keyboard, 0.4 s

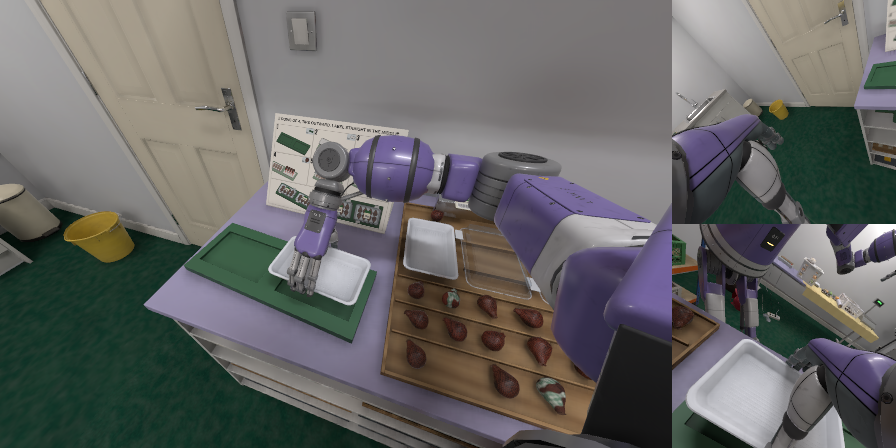R -31 409 306, 1 100 0, -41 0 -91, 96, tips 15 -21 118, 21 108 123, 4 109 123, -13 114 117. L -531 170 -141, 0 100 0, 57 0 -82, 96, tips 15 12 123, 21 -106 124, 4 -106 125, -13 -107 122. Base. Head -34 42. Camera 1283, 0 68 74, 100 0 0

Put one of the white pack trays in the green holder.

R> a1 f1
